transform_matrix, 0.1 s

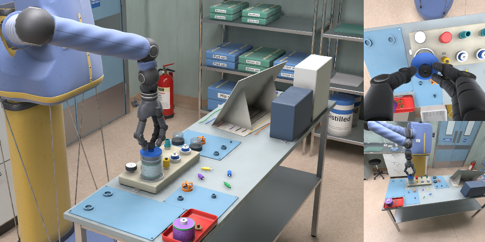R 667 -219 146, 0 1 -100, 18 98 0, 36, tips 0 -30 176, 15 28 178, -15 28 178. Base. Camera 1766 -1875 1052, -46 80 -38, 87 50 0
matrix: -0.983 0.182 -0.003 0.667 0.182 0.983 0.005 -0.219 0.004 0.005 -1.000 0.146; gripper: 0.036; thumb: 0.000 -0.030 0.176; index: 0.015 0.028 0.178; middle: -0.015 0.028 0.178
base: 0.000 0.000 0.000

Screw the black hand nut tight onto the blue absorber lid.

matrix: -0.970 -0.243 0.000 0.667 -0.243 0.970 -0.002 -0.218 0.001 -0.002 -1.000 0.147; thumb: 0.000 -0.031 0.176; middle: -0.015 0.029 0.178
